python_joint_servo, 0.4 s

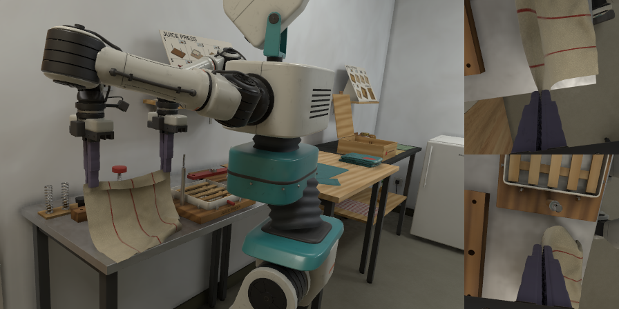R joints 109 1 -106 95 -71 73 8, 369 62 165, -1 0 -100, -99 17 1, 2. L joints 114 62 -116 113 -81 82 128, 412 300 164, -1 0 -100, -99 17 1, 2. Torso joints 359. Base. Camera -313 898 450, 47 -86 -21, -87 -49 7
right.servo_j([1.909, 0.020, -1.850, 1.657, -1.232, 1.282, 0.141])
right.gripper.move(0.002)
left.servo_j([1.997, 1.082, -2.028, 1.972, -1.412, 1.434, 2.231])
left.gripper.move(0.002)
torso.move(0.359)
base.move(0.000, 0.000, 0.000)

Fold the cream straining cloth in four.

right.servo_j([1.794, 0.021, -1.916, 1.452, -1.290, 1.266, -0.049])
right.gripper.move(0.001)
left.servo_j([1.846, 0.896, -2.017, 1.703, -1.425, 1.323, 2.149])
left.gripper.move(0.000)
